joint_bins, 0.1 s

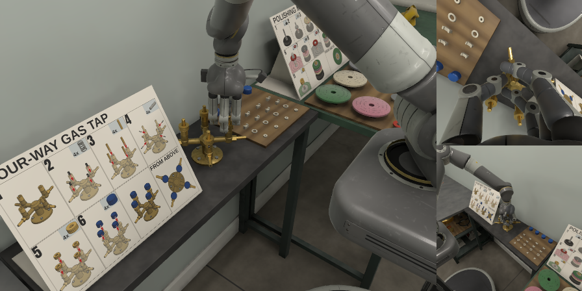R joints -37 44 -56 113 -116 -58 27, 556 -62 114, 1 0 -100, -54 84 -1, 18, tips 0 -14 174, 30 -8 170, 0 27 179, -30 -7 172. Torso joints 755. Base. Camera 8 666 727, 49 -62 -61, -79 -62 0

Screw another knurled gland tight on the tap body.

129 129 128 127 128 127 128 5 128 128 128 128 128 128 128 128 128 128 128 128 128 128 128 128
